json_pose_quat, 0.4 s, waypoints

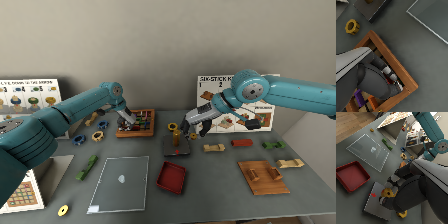R 402 -173 168, 0 0 -100, 35 94 0, 18, tips 16 29 124, 24 63 125, 6 62 125. L 611 106 43, 9 46 -88, 17 87 47, 5, tips 16 -32 124, 16 -60 126, 7 -44 68. Base. Head -14 41. Camera 179 -21 500, 73 -18 -66, -24 -97 0
{"right": {"position": [0.402, -0.173, 0.168], "rotation": [0.002, 0.176, 0.984, 0.001], "gripper": 0.018, "thumb": [0.016, 0.029, 0.124], "index": [0.024, 0.063, 0.125], "middle": [0.006, 0.062, 0.125]}, "left": {"position": [0.611, 0.106, 0.043], "rotation": [0.025, 0.095, 0.966, 0.241], "gripper": 0.005, "thumb": [0.016, -0.032, 0.124], "index": [0.016, -0.060, 0.126], "middle": [0.007, -0.044, 0.068]}, "base": [0.000, 0.000, 0.000], "head": [-0.246, 0.717]}

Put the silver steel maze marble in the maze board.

{"right": {"position": [0.401, -0.174, 0.168], "rotation": [0.001, 0.172, 0.985, 0.001], "gripper": 0.004, "thumb": [0.017, 0.039, 0.122], "index": [0.024, 0.059, 0.124], "middle": [0.006, 0.057, 0.123]}, "left": {"position": [0.611, 0.106, 0.051], "gripper": 0.011, "thumb": [0.016, -0.027, 0.124], "index": [0.016, -0.064, 0.126], "middle": [0.007, -0.044, 0.069]}, "head": [-0.240, 0.716]}
